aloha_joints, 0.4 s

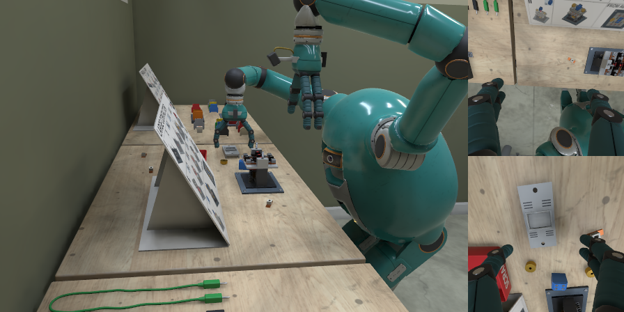R joints 118 82 -70 120 108 -91 -110, 441 -202 53, 0 5 -100, -100 6 1, 106, tips 0 -62 146, 12 61 147, -12 62 147. L joints 35 140 22 96 -38 104 -59, 374 316 275, 0 0 -100, 0 -100 0, 126, tips 0 75 145, 12 -74 147, -12 -74 147. Torso joints 347. Base. Camera 639 1083 443, -15 -94 -32, -99 14 3
[0.615, 2.443, 0.387, 1.682, -0.660, 1.811, -1.027, 1.00, 0.000, 0.075, 0.145, 0.012, -0.074, 0.147, -0.012, -0.074, 0.147, 2.063, 1.424, -1.221, 2.097, 1.877, -1.586, -1.912, 0.84, 0.000, -0.062, 0.146, 0.012, 0.061, 0.147, -0.012, 0.062, 0.147, 0.347, 0.000, 0.000, 0.000]

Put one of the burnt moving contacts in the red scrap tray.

[0.616, 2.443, 0.387, 1.683, -0.660, 1.811, -1.027, 1.00, 0.000, 0.075, 0.145, 0.012, -0.074, 0.147, -0.012, -0.074, 0.147, 2.098, 1.341, -1.184, 2.094, 1.924, -1.561, -1.739, 0.65, 0.000, -0.052, 0.145, 0.012, 0.043, 0.146, -0.012, 0.044, 0.146, 0.347, 0.000, 0.000, 0.000]
